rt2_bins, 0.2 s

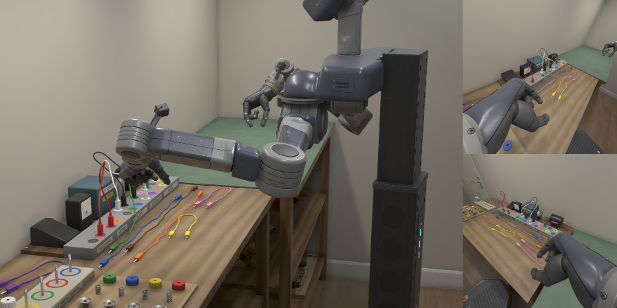R 428 -344 228, -28 51 -81, 88 48 0, 14, tips 15 26 124, 15 66 125, 7 44 74, -10 40 66, -21 39 59. L 360 422 242, -24 -66 -71, -94 34 0, 14, tips 15 -26 124, 15 -67 125, 7 -44 74, -10 -40 66, -21 -39 59. Base. Camera -433 1779 681, 40 -89 -24, -91 -41 0

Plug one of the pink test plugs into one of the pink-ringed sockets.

0 140 156 105 129 129 114 218 128 128 128 128 128 128 128 128 128 128 128 128 128 128 128 128 128 128 128 128 128 219 128 128 128 128 128 128 128 128 128 128 128 128 128 128 128 128 128 128
